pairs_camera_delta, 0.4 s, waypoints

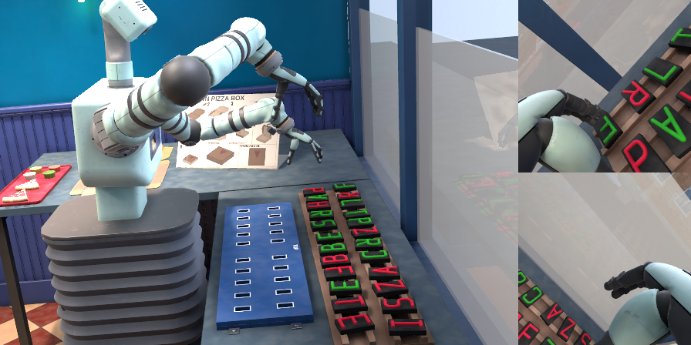R 84 -136 1458, 8 95 30, 100 -8 0, 81, tips 13 -10 103, 18 89 104, 3 90 105. L 147 -38 2092, 9 96 28, -100 7 6, 81, tips 13 10 103, 18 -89 104, 3 -90 105. Base. Camera 743, -8 -95 -30

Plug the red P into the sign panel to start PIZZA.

R: position x=+0 y=+0 z=+0 | L: position x=-10 y=+9 z=+19 rotation rx=+1.3 ry=-1.7 rz=+0.1 | base forward=+0 left=+0 turn_left=+0.0
